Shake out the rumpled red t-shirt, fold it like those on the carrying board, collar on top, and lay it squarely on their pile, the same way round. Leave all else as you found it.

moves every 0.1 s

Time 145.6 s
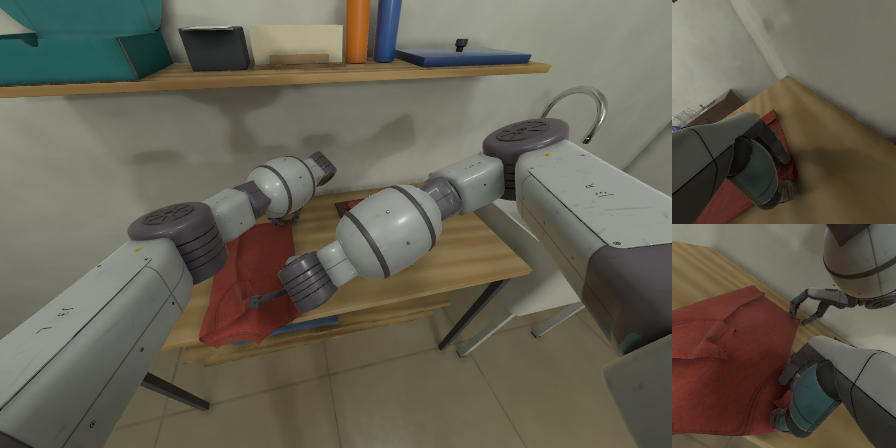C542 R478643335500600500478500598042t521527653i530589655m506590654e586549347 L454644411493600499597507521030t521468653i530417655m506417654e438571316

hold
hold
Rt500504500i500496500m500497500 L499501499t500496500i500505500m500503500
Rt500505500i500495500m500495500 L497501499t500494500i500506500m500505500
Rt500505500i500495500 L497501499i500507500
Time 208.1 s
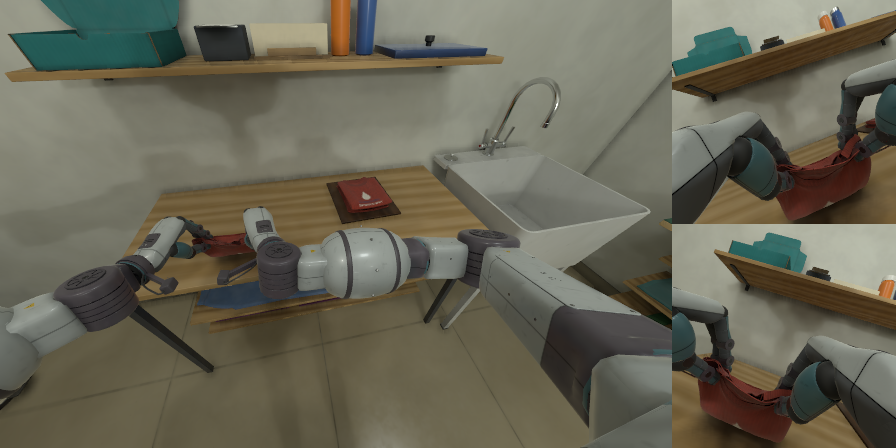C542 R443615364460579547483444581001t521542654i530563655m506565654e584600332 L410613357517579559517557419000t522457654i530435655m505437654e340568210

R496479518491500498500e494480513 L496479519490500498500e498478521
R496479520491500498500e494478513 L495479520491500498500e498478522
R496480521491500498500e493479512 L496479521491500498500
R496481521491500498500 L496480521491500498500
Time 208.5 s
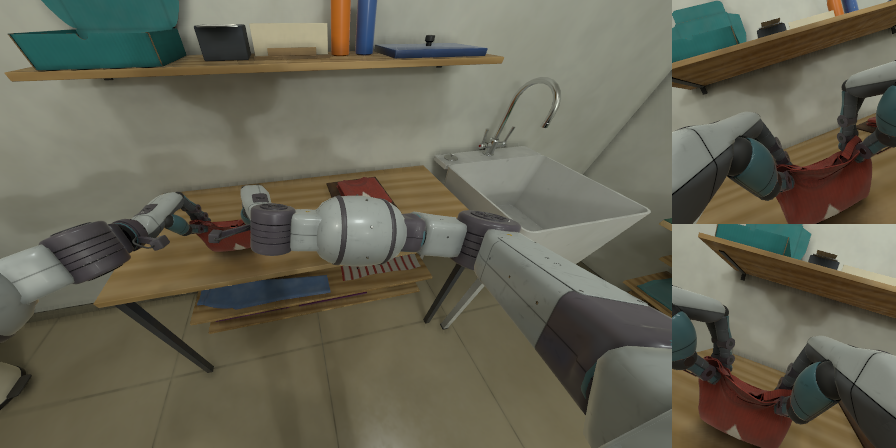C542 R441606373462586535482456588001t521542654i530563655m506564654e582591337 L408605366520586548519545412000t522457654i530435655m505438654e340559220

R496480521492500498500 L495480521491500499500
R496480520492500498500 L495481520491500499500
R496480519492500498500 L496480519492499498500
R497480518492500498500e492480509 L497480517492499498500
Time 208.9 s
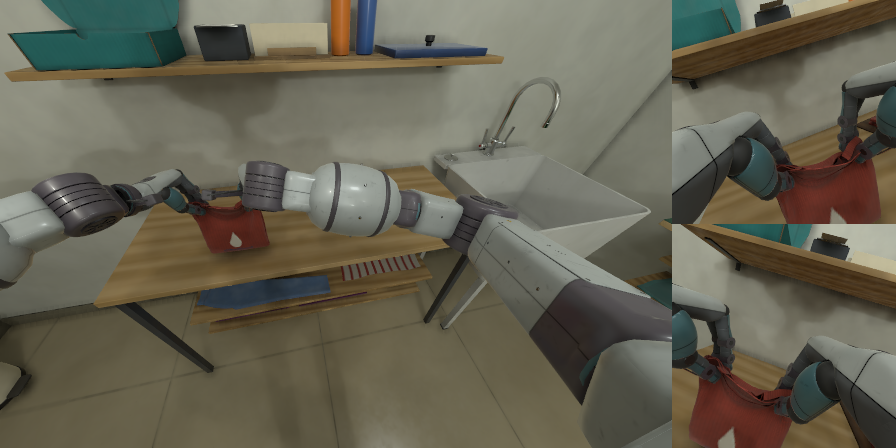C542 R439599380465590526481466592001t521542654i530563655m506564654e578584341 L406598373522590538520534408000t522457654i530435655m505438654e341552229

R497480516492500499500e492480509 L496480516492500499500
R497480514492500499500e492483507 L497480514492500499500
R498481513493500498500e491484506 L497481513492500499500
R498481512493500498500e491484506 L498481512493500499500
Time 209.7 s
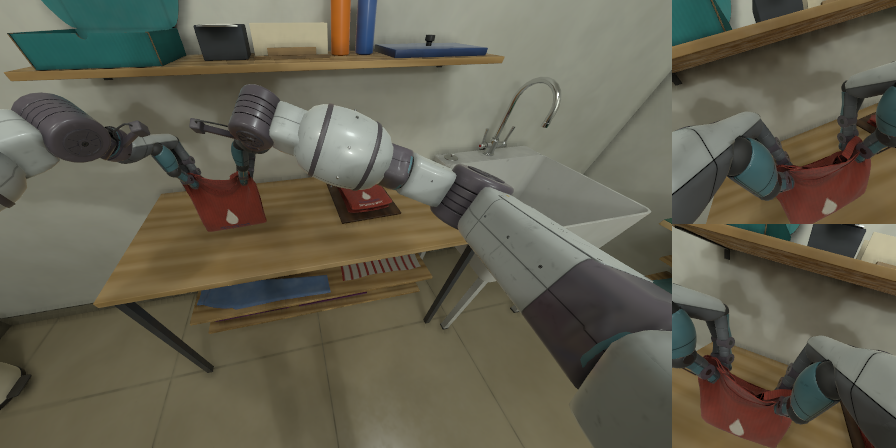C542 R437583391469595505480488597001t520542654i530563655m506564654e570570346 L404582383526595517520512403000t521457654i530435655m505438654e345541244

R499488506496500499500 L499488506496499499500
R499493503 L499492504498499500500e503492507
R500498501
R501500500500500500500
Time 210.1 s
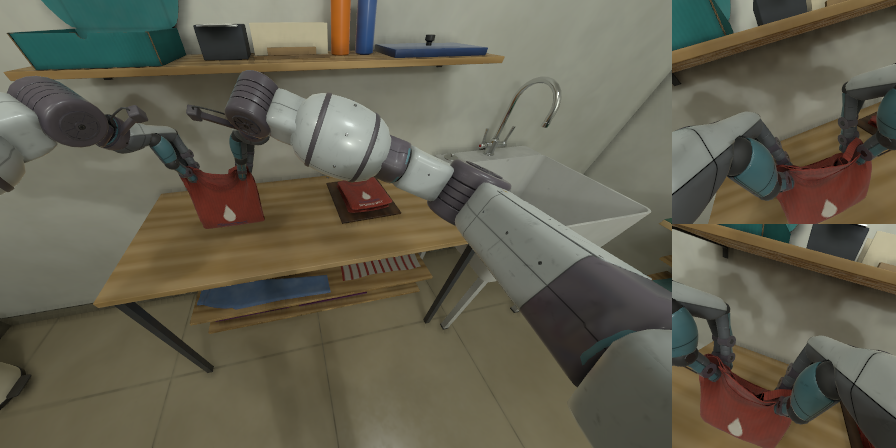C542 R437580392469595503479491597001t520542654i530563655m506564654e568568347 L404579385527595515521509403000t521457654i530435655m505438654e346538247

hold
R500500500
hold
hold
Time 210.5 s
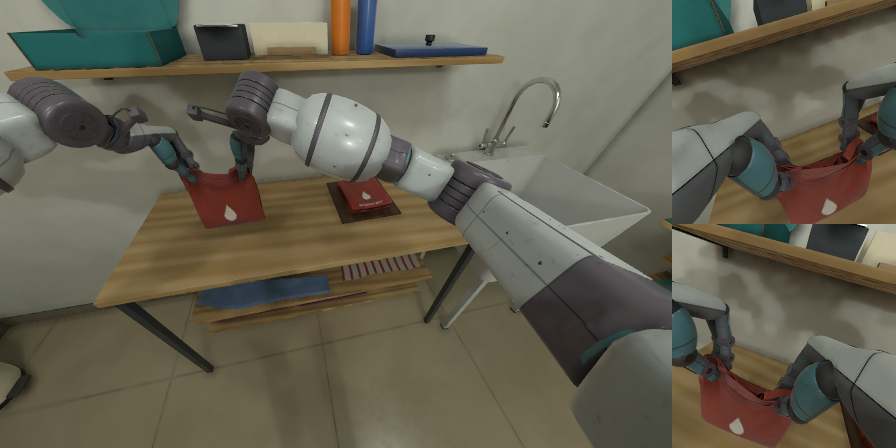C542 R437580392469595502479491597001t520542654i530563655m506564654e568568347 L404579385527595515521509403000t521457654i530435655m505438654e346538247

hold
hold
hold
hold
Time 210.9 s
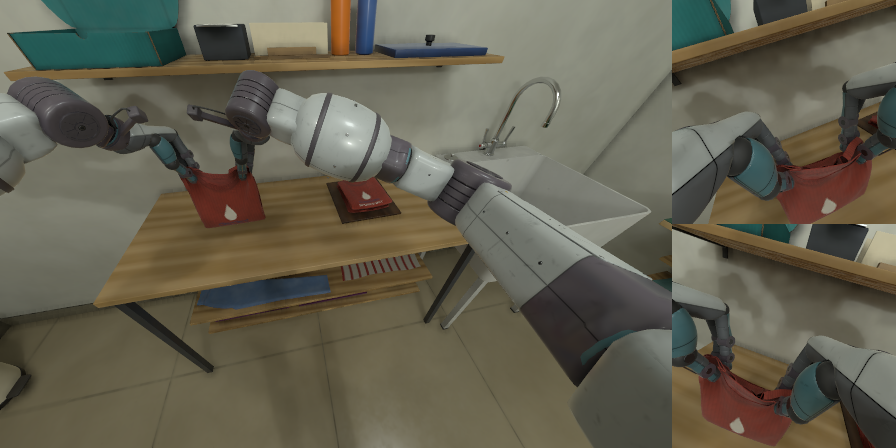C542 R437580392469595502479491597001t520542654i530563655m506564654e568568347 L404579385527595515521509403000t521457654i530435655m505438654e346538247

hold
hold
hold
hold
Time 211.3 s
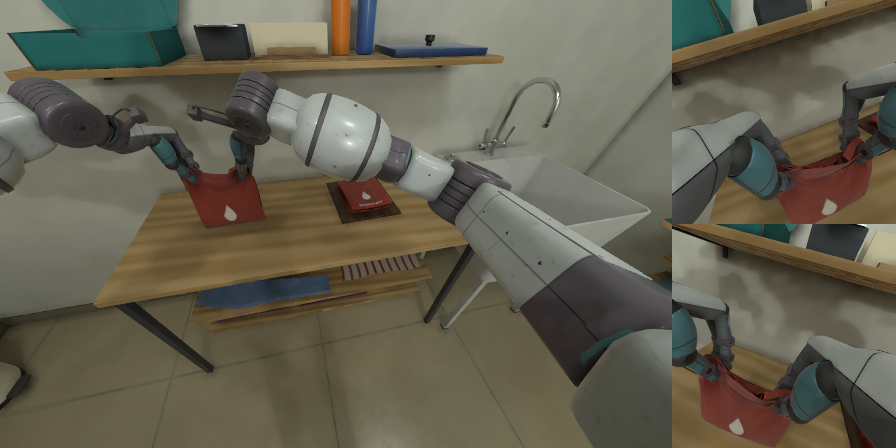C542 R437580392469595502479491597001t520542654i530563655m506564654e568568347 L404579385527595515521509403000t521457654i530435655m505438654e346538247

hold
hold
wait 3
B500499500
B501496500
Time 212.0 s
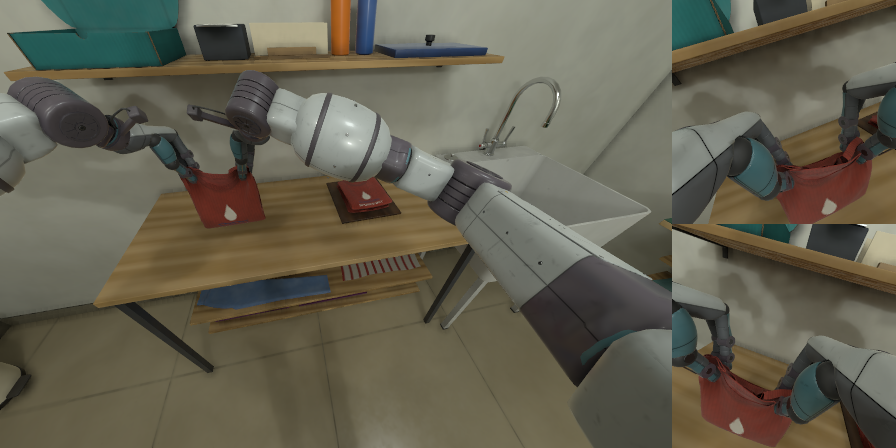C542 R437580392469595502479491597001t520542654i530563655m506564654e568568347 L404579385527595515521509403000t521457654i530435655m505438654e346538247

B503492500
L502500500499500500500 B504487500
L502501501 B505483500
B505480500
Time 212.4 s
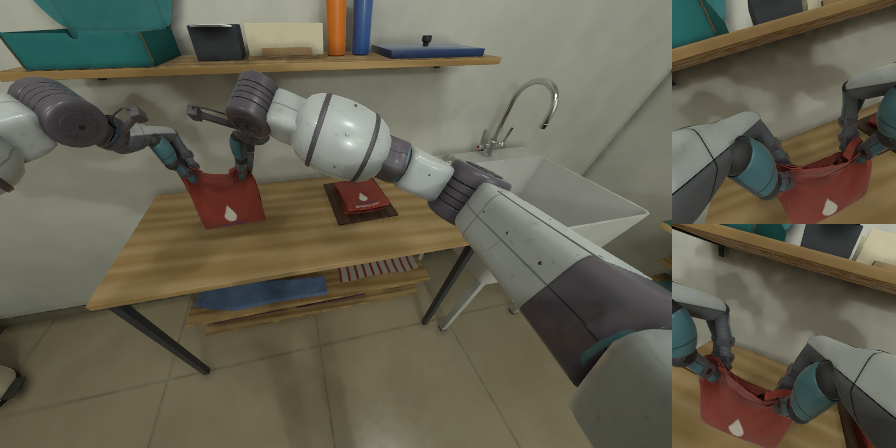C542 R437580392470595503479491597001t520542654i530563655m506564654e569568347 L404579385527595514521509403000t521457654i530435655m505438654e346538247

B506477500
R500499500 B507474501
B508472501
B509469500
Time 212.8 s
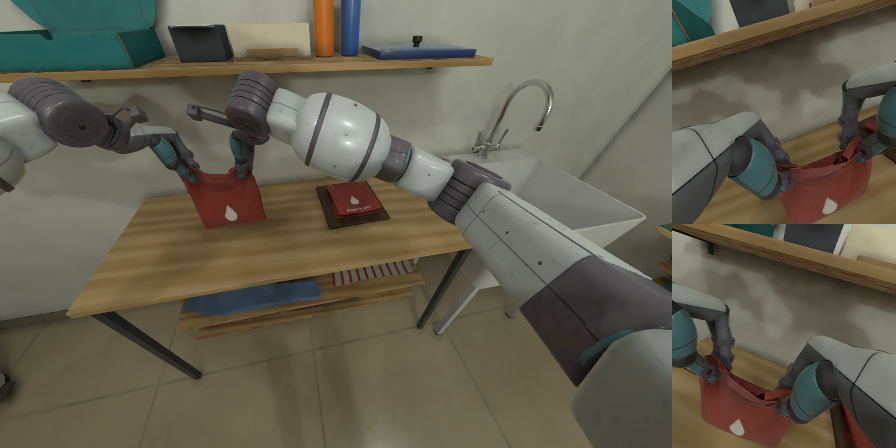C542 R437580392469595503479491597001t520542654i530563655m506564654e568568347 L404579385527595514521509403000t521457654i530435655m505438654e346538247

B510466500
B510465500
B510464500
B511463500
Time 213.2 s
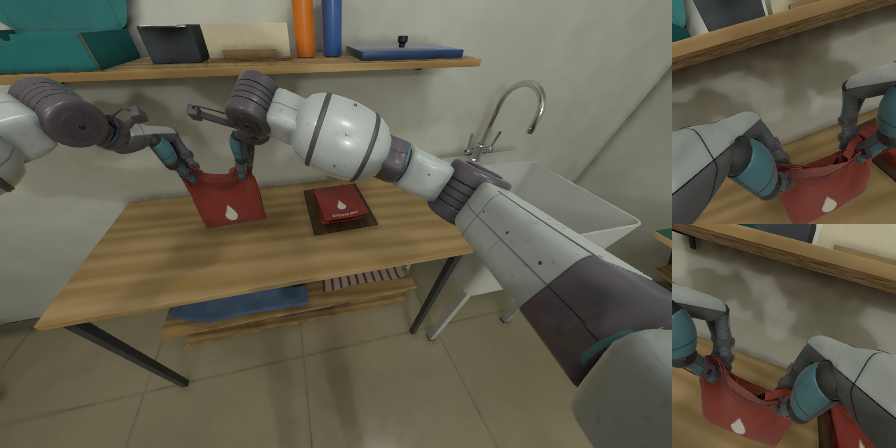C542 R437580392469595502479491597001t520542654i530563655m506564654e568568347 L404579385527595514521509403000t521457654i530435655m505438654e346538247

B511462501
B511461501
B511462500
B511463500
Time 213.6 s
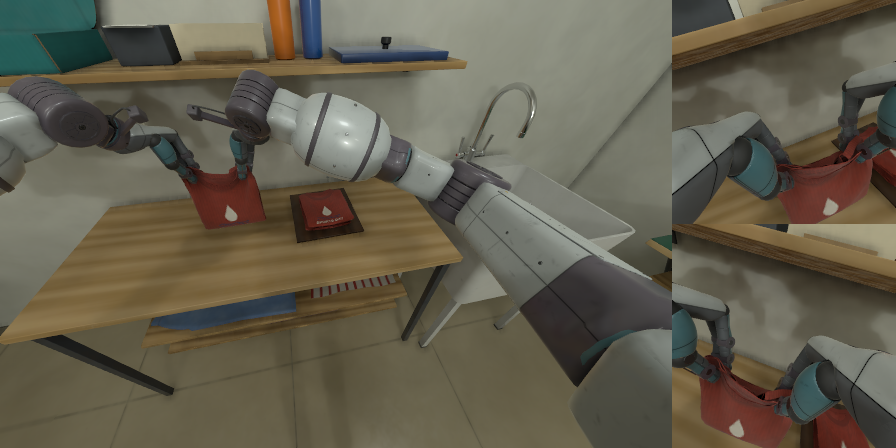C542 R437580392469595502479491597001t520542654i530563655m506564654e570568348 L404579385527595514521509403000t521457654i530435655m505438654e348538248

B510464500
B510465501
B509467501
B508469500
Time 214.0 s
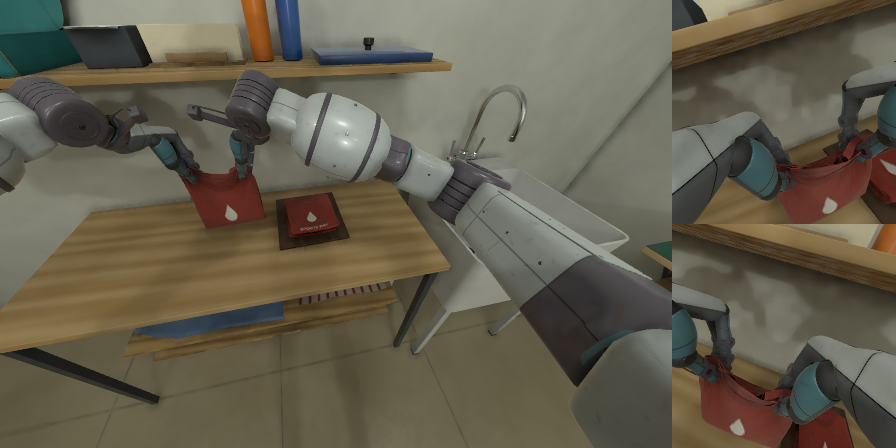C542 R437580392469595502479491597001t520542654i530563655m506564654e570568348 L404579385527595514521509403000t521457654i530435655m505438654e347538248

B508472500
B507475500
B506478500
B506481500
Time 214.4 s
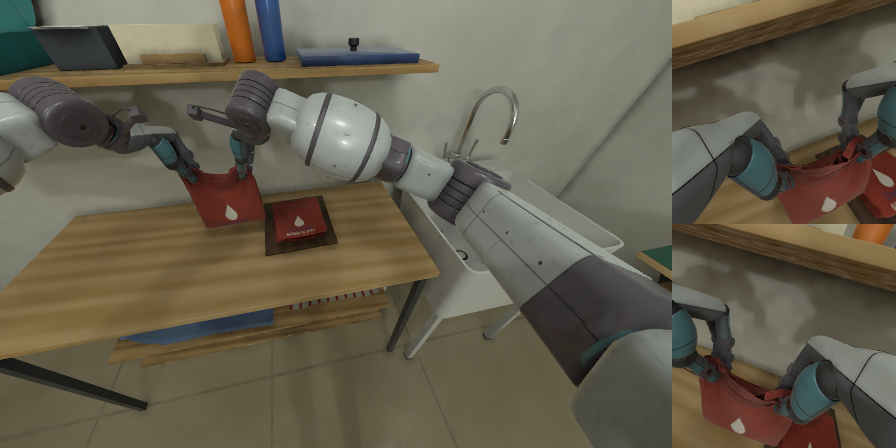C542 R437580392469595502479491597001t520542654i530563655m506564654e568568347 L404579384527595514521508403000t521457654i530435655m505438654e346538247

B505485500
B503489500
B502493500
B501496500
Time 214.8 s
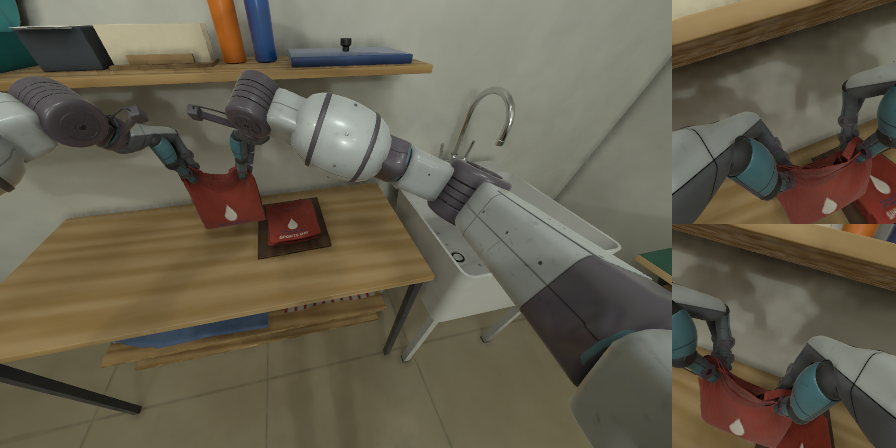C542 R437580392469595502479491597001t520542654i530563655m506564654e568568347 L404579384527595514521508403000t521457654i530435655m505438654e346538247

hold
hold
hold
hold
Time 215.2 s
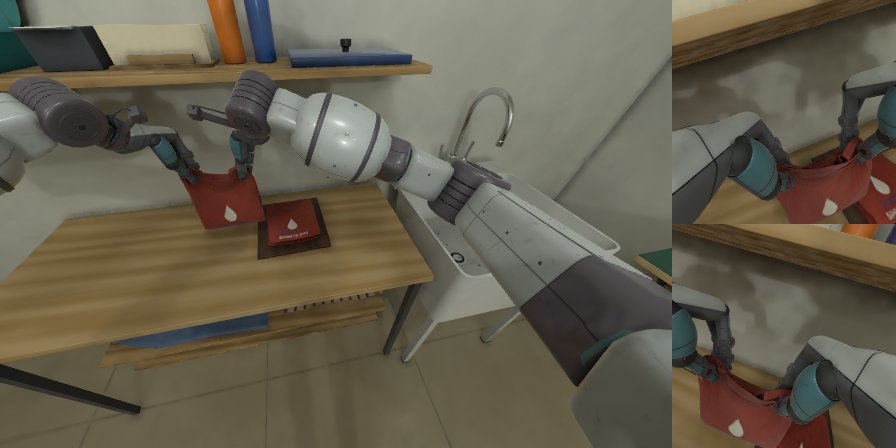C542 R437580392469595502479491597001t520542654i530563655m506564654e568568347 L404579385527595514521509403000t521457654i530435655m505438654e346538247

hold
hold
hold
hold
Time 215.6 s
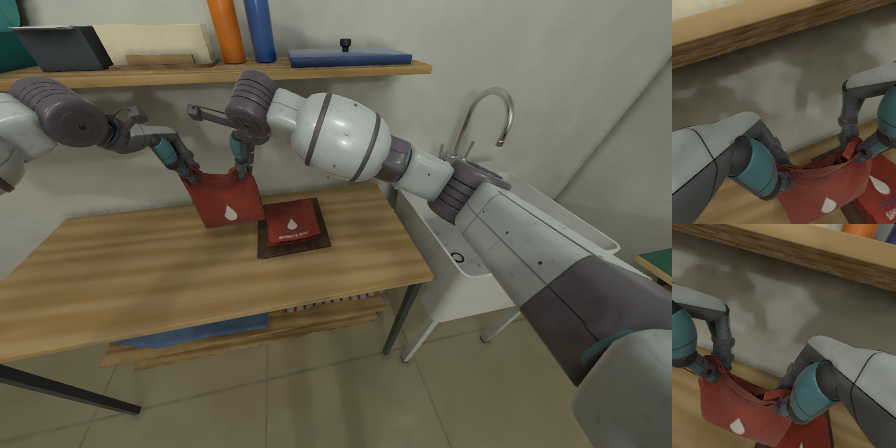C542 R437580392469595502479491597001t520542654i530563655m506564654e568568347 L404579385527595514521509403000t521457654i530435655m505438654e346538247

hold
hold
hold
hold
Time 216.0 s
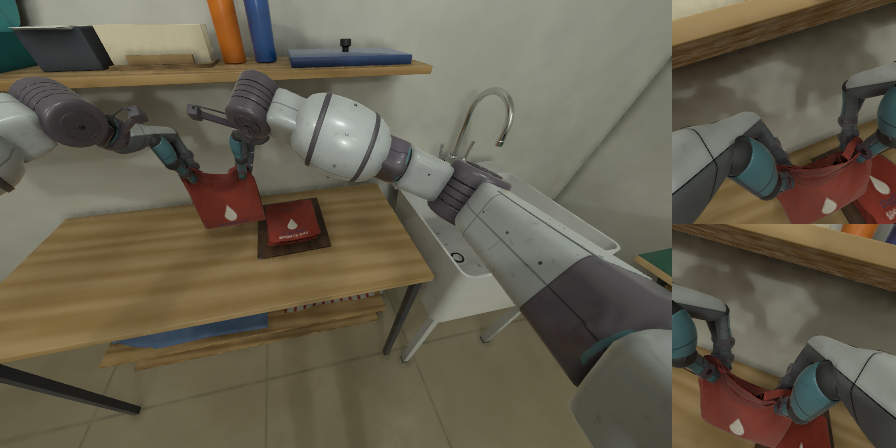C542 R437580392469595502479491597001t520542654i530563655m506564654e568568347 L404579385527595514521509403000t521457654i530435655m505438654e346538247

hold
hold
hold
hold
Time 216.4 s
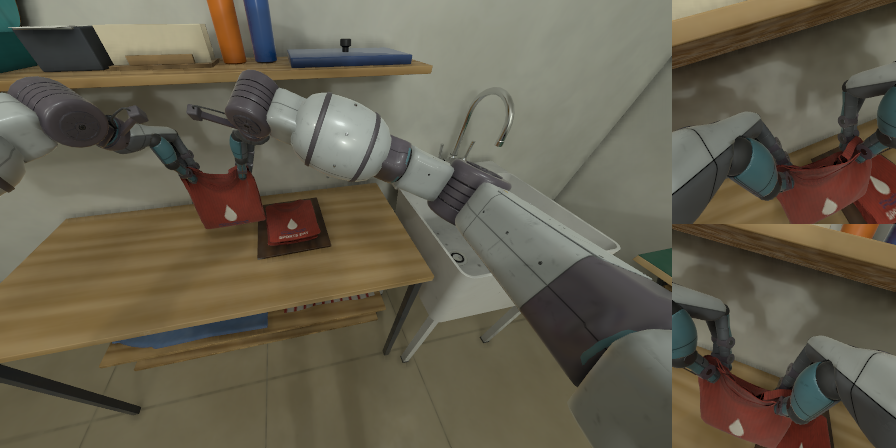C542 R437580392469595502479491597001t520542654i530563655m506564654e568568347 L404579385527595514521509403000t521457654i530435655m505438654e346538247

R505500500 L505500500
R511500500499500500500 L511500500499500500500
R515500500498499500500 L516500500498499500500
R517501500498499499500 L518500500498499500500
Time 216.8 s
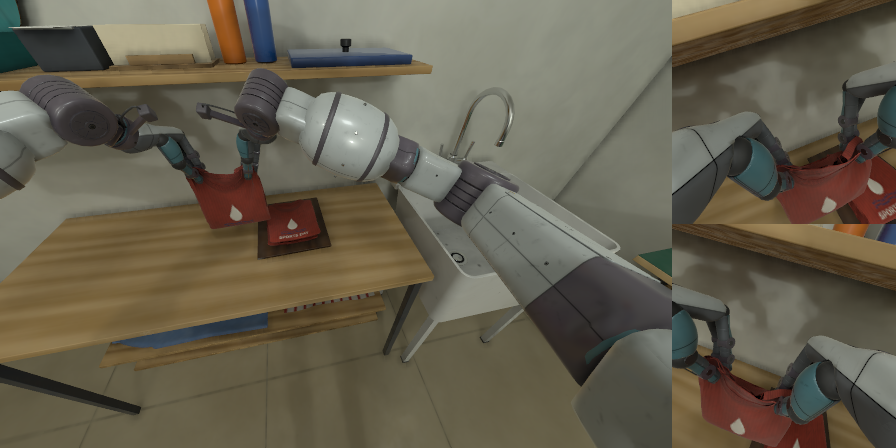C542 R441580392469595501479492597001t520542654i530563655m506564654e572568347 L409579385527595513522507403000t521457654i530435655m505438654e347538249

R519502500498499499500 L519501499
R519502500498499499500 L519502499498500499500
R520502501497499499500 L520501499497500499500
R521502501497499499500e520498497 L522501500e506495512
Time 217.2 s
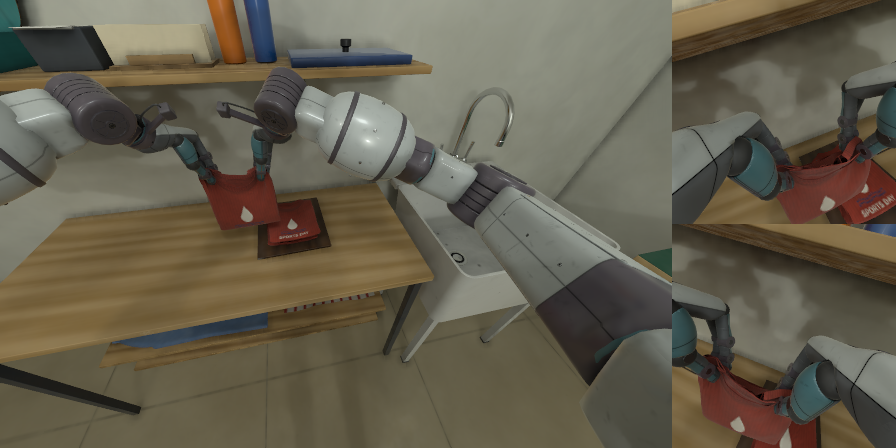C542 R450581392471596497477496597001t520542654i530563655m506564654e579569345 L418580384528596510522504403000t521457654i530435655m505438654e349538254

R523502501497499499500e521498496 L524502500498499500500
R524502500e521500495 L524503500497499499500
R523503500497499500500e520499495 L524502500497499499500
R522504501497499499500 L522504499
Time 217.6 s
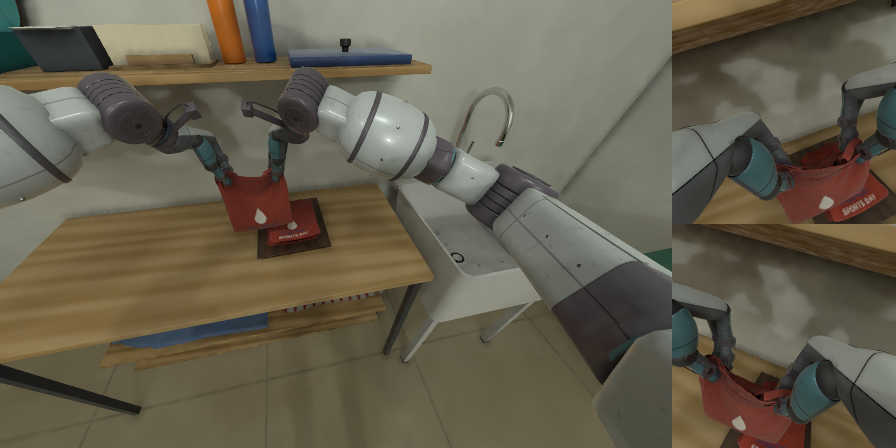C542 R460582392471596493476500597001t520542654i530563655m506564654e588568343 L428581384528596507524500403000t521457654i530435655m505438654e352537259

R522504501497499499500 L522503500498500500500
R522505500496500499500 L522504500496500499500
R522505501496500499500 L522505500496499499500
R521506501497499499500 L521506500497499499500
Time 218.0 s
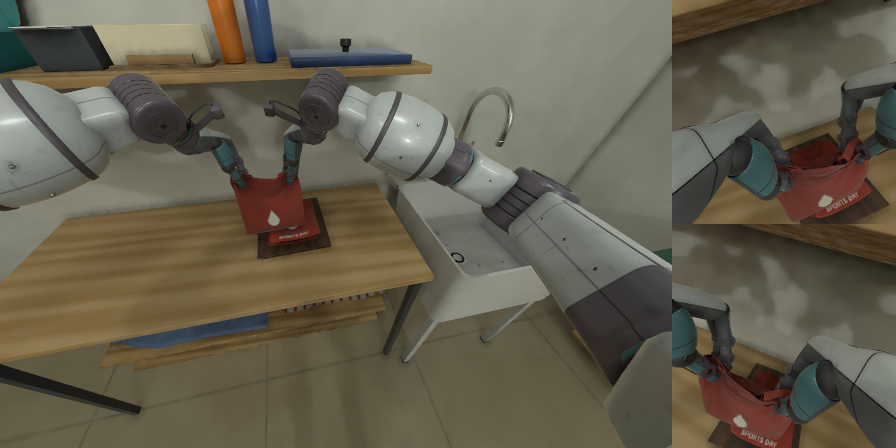C542 R470584392473596489476505597001t520542654i530563655m506564654e596569341 L438583384529596503525495403000t521457654i530435655m505438654e356537266

R520507501497499499500 L519507500497500499500
R518506501497499499500 L518506500497500499500e507498510
R516506500497500499500 L516506500
R515506500 L515506500498500500500
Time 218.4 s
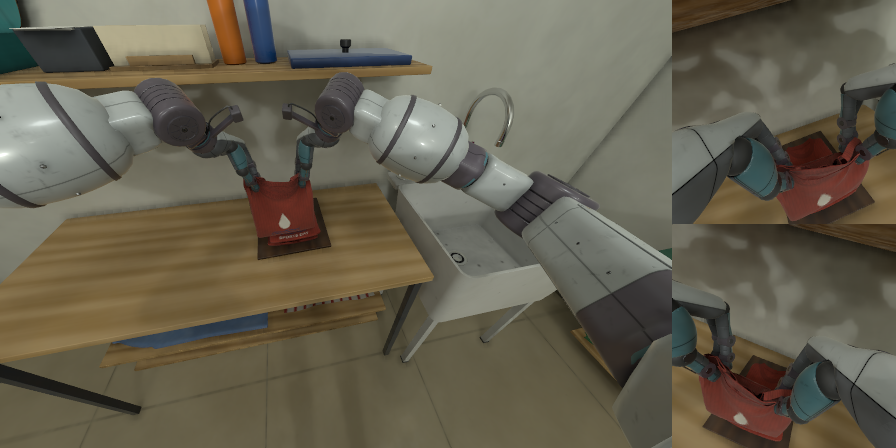C542 R478588392474595485475509597001t520542654i530563655m506564654e602570338 L445586384530595500525492403000t521457654i530435655m505438654e359537271

R513506500498500500500 L513507499
R510504501498499500500 L511505500498499500500
R506503500
hold
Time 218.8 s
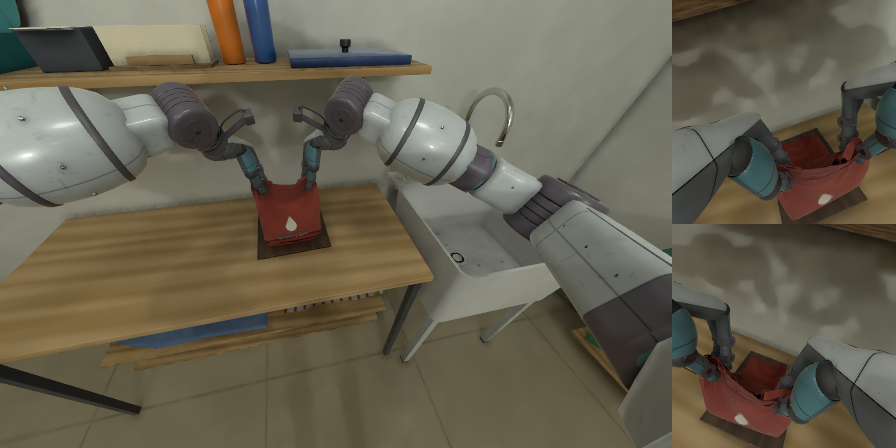C542 R481589392474595483475510596001t520542654i530563655m506564654e606571336 L449588384530595498526490404000t521457654i530436655m505438654e361538274

hold
hold
hold
L501500500
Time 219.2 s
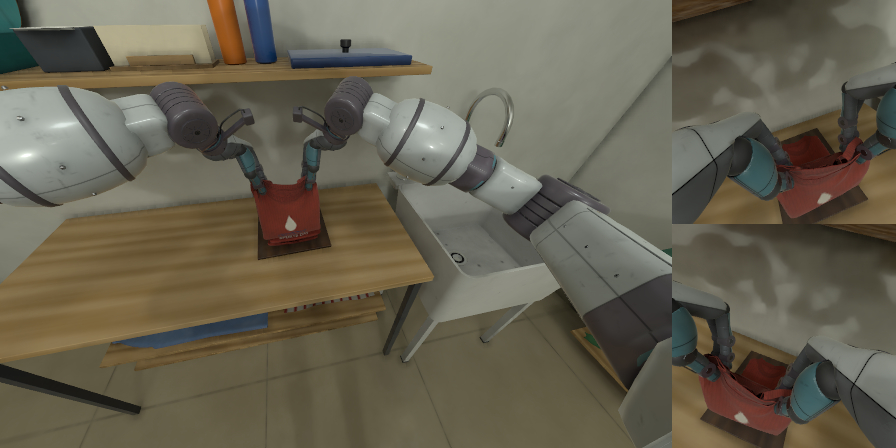C542 R481589392474595483475511596001t520542654i530563655m506564654e606571337 L449588384531595498526490404000t521457654i530436655m505438654e361538274

hold
L501500500
hold
hold
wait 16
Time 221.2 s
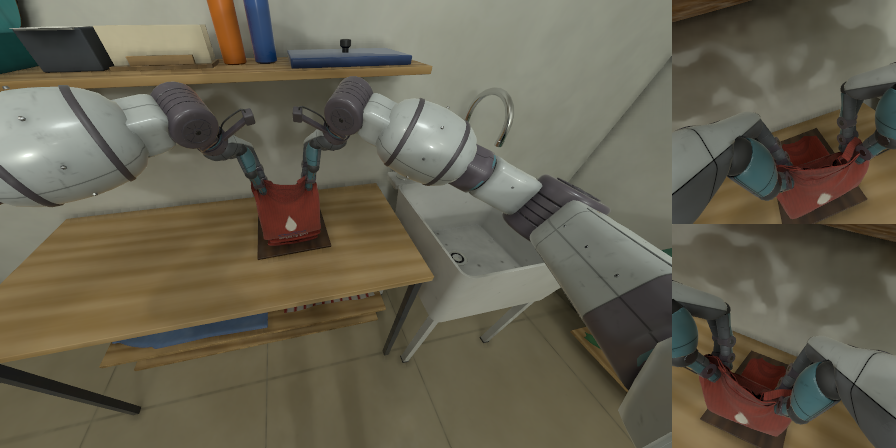C542 R481589392474595483475511596001t520542654i530563655m506564654e606571337 L449588384530595498526490404000t521457654i530436655m505438654e361538274

R500503502 L500503501
R500507503499500499500 L500507503499501499500
R500510503 L500510504
R500510504498501500500 L500510505498500500500
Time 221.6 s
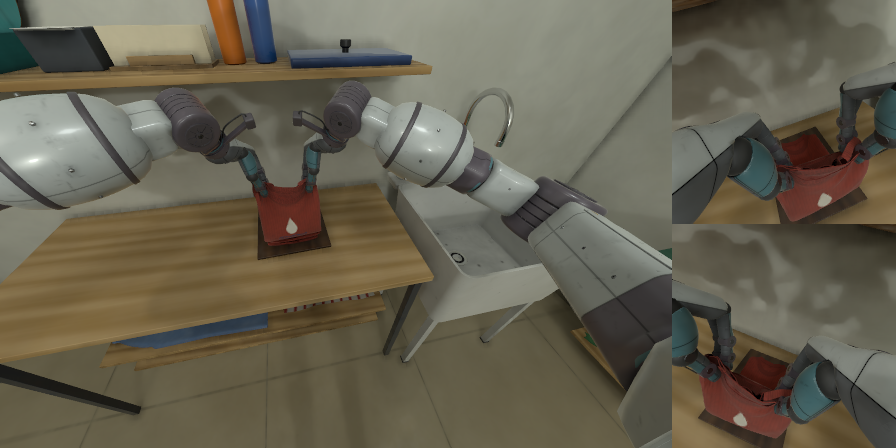C542 R481592393475595482475512596001t520542654i530563655m506564654e605572336 L449591385531595496525488404000t521457654i530436655m505438654e362540274

R500510505498501500500 L499510505498500500500
R499510506 L499510506
R498510507498500499500e496500502 L499510507498500499500e503501505
R498510508497500499500e495499503 L498510508497500499500
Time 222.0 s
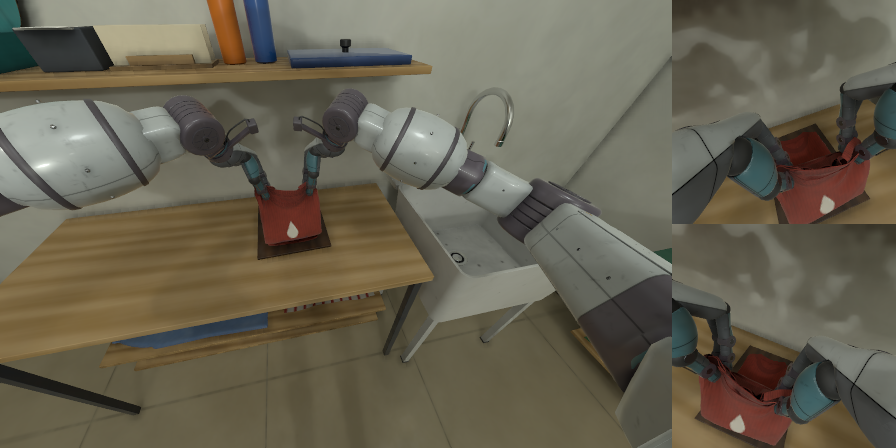C542 R481597396476595479476515596001t520542654i530563655m506564654e604573337 L449595388532594493524485404000t521457654i530436655m505438654e363541277

R497509509497500499500 L497510509497500499500
R497510510497500499500 L497510510497500499500
R497510511497500500500 L497510511497500499500
R497510512497501500500 L497510512497500500500
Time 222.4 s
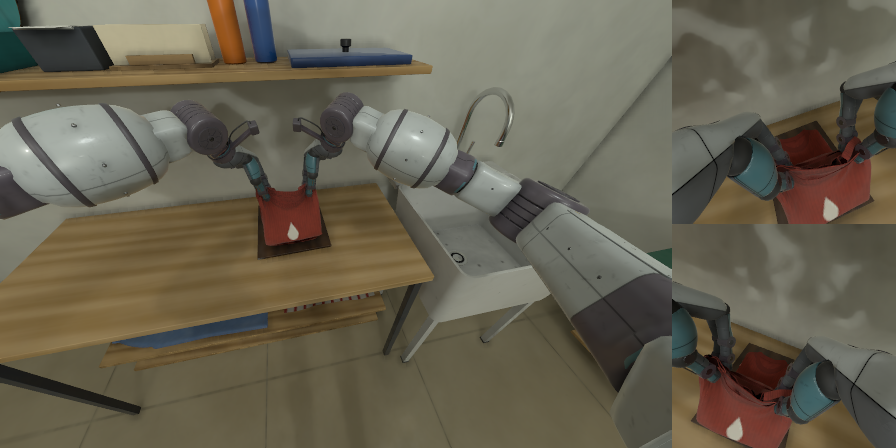C542 R480601400476594474476520595001t520542654i530563655m506564654e600573338 L447600392533594489524480405000t521457654i530436655m505438654e366543280

R497511512497500499500 L497510512496500500500
R497510512496500499500 L497510512496500499500
R497511513496500499500 L497510512497500499500
R496511513497500499500 L496511512497500499500
